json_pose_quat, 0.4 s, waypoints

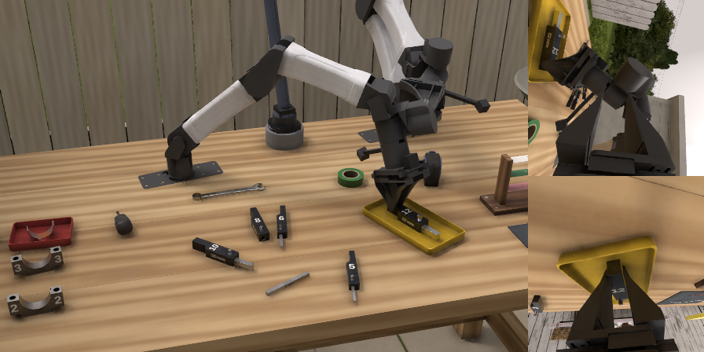R 411 87 21, 40 10 -91, -24 97 0, 20. L 360 195 193, 65 -75 -10, 7 -7 100, 34. Camera 1518 -643 840, -81 31 -50, 37 93 -2
{"right": {"position": [0.411, 0.087, 0.021], "rotation": [0.212, -0.120, 0.970, 0.026], "gripper": 0.020}, "left": {"position": [0.360, 0.195, 0.193], "rotation": [0.630, 0.693, 0.261, 0.235], "gripper": 0.034}}

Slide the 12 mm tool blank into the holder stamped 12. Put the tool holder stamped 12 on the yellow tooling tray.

{"right": {"position": [0.418, 0.091, 0.022], "rotation": [0.227, -0.116, 0.966, 0.031], "gripper": 0.038}}
